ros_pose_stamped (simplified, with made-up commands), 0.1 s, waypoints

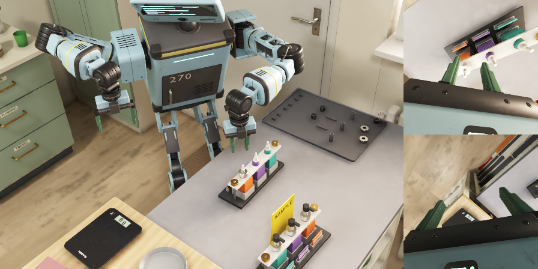R 403 -362 324, 0 0 -100, 0 100 0, 110. L 539 50 192, 1 0 -100, 11 99 0, 42. Base. Camera 1808 -424 1362, -75 20 -63, 30 95 -6
right_pose: {position: {x: 0.4029, y: -0.3621, z: 0.3239}, orientation: {x: 0.000, y: 1.000, z: 0.000, w: 0.001}}
right_gripper: {position: 0.1100}
left_pose: {position: {x: 0.5390, y: 0.0496, z: 0.1918}, orientation: {x: 0.057, y: 0.998, z: 0.000, w: 0.004}}
left_gripper: {position: 0.0422}
base: {forward: 0.0000, left: 0.0000, turn_left: 0.000}

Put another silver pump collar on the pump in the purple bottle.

right_pose: {position: {x: 0.4025, y: -0.3620, z: 0.3241}, orientation: {x: 0.000, y: 1.000, z: 0.000, w: 0.000}}
left_pose: {position: {x: 0.5453, y: 0.0861, z: 0.2002}, orientation: {x: -0.052, y: 0.999, z: 0.001, w: 0.003}}
left_gripper: {position: 0.0462}
base: {forward: 0.0000, left: -0.0002, turn_left: 0.000}
